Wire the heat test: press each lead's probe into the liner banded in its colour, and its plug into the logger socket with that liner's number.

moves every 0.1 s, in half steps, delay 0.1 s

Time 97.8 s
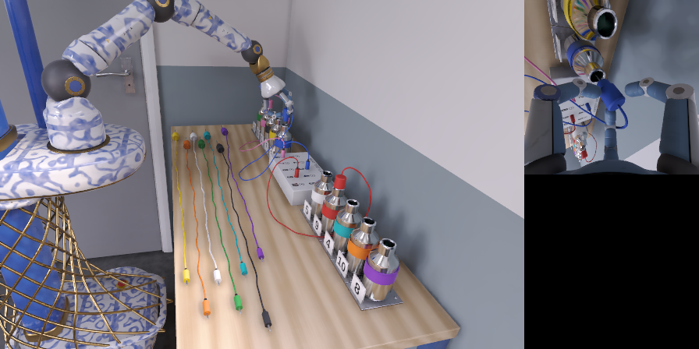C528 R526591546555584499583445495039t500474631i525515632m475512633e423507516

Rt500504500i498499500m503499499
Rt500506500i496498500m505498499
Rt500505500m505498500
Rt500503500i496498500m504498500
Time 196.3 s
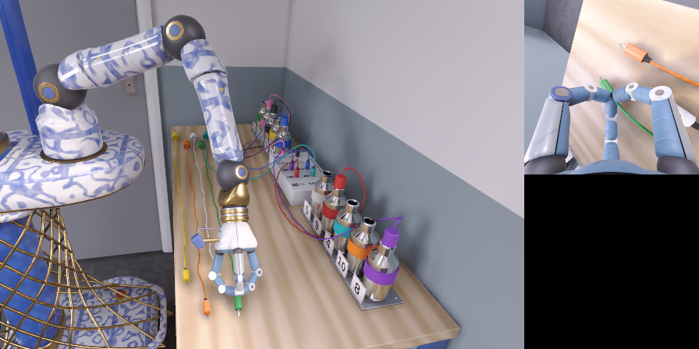C528 R494632369511578438487563577005t500489631i510505632m491504632e455520448

R508436548509506496500
R519446577518512494500t500502499i492498496m507497495
R529456599525516492500
R535462611528518489500
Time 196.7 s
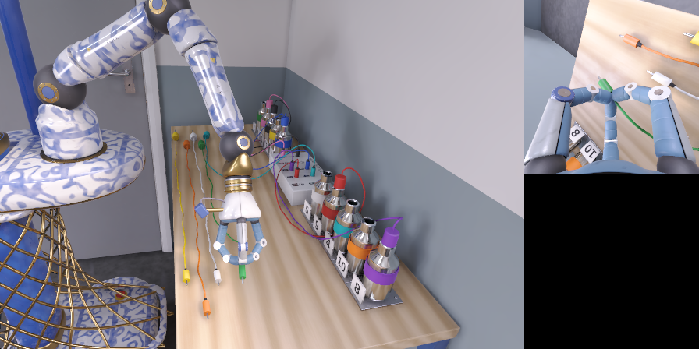C528 R496619380510581443492558581002t500492630i509503632m492503632e447506447

R536462613530520487500
R536464613532520488500m508498495
R536466613532520490500
R535466615532520490500t500503499
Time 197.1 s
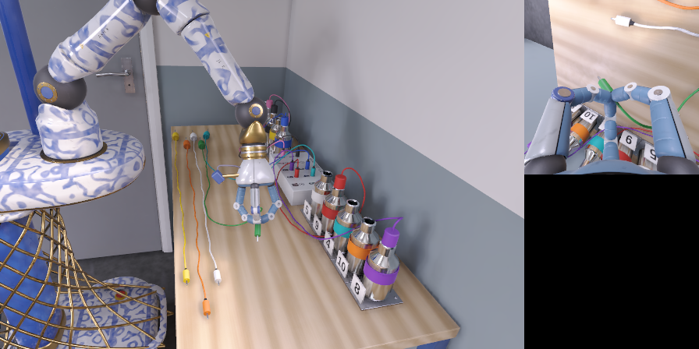C528 R504611405512591460509539592002t500492630i509503632m492503632e440498446

R535466617532518488500
R535472617532518488500m508497495
R537474618530520487500i492497495
R535478617530520487500
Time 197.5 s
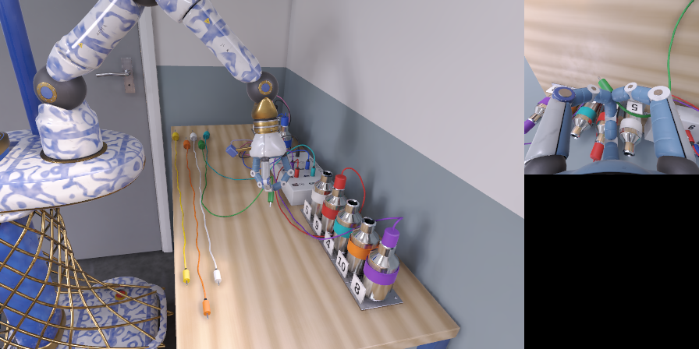C528 R511604431516597479525516595002t500492630i509504632m492503632e437494448

R535478617532520488500
R535482617532518488500m509497495
R536486619532518488500
R534488619530520487500
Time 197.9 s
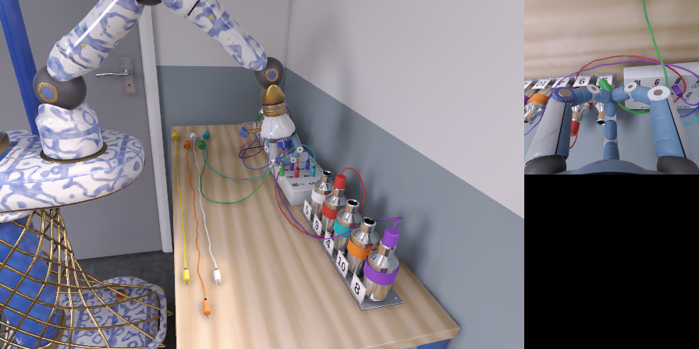C528 R519599457523597498539492592002t500492631i509503632m492503633e437494451

R534490619530520487500
R535492617532518488500
R537492618532518488500
R535494615530520487500
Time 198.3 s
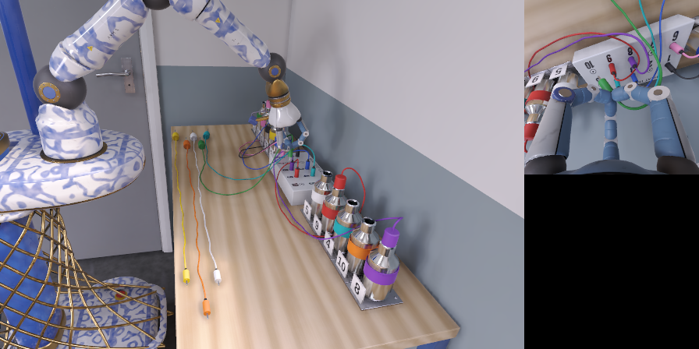C528 R527597484532593516550469581002t500492631i509503633m492503633e440497456

R533500610528520487500t500503498
R531514587526518488500
R529532562525514490500
R526548536522512489500
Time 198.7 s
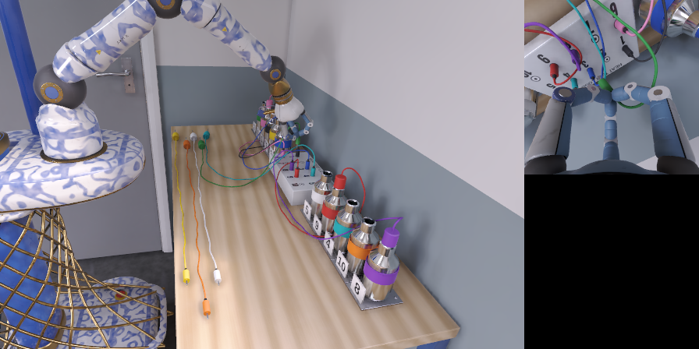C528 R535597507543585529557449565002t500492631i509503633m492503633e443502463

R521556516519512491500
R515550506514510493500
R512538501509506496500
R506520500505502497500
